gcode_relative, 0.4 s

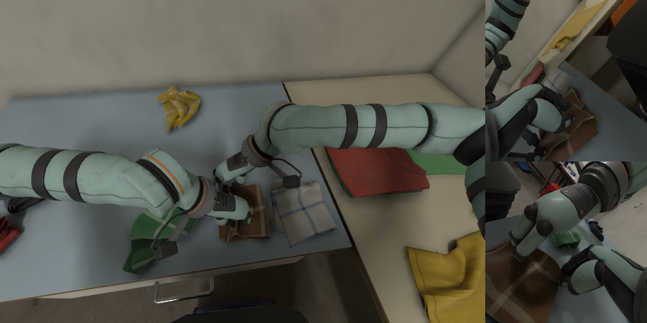R 438 -7 158, 0 2 -100, -6 100 2, 0, tips 12 36 103, 17 48 105, 4 50 105. L 359 -12 158, 0 -2 -100, -6 100 -2, 0, tips 14 -37 102, 19 -48 105, 4 -48 104. Base. Head -5 38. Camera 227 -7 567, 57 -7 -82, -8 -100 3

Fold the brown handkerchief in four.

T1 G91 G1 X0.0 Y2.5 Z-11.2 A0.0 B0.0 C0.0 S0.4
T2 G91 G1 X0.0 Y2.0 Z-12.1
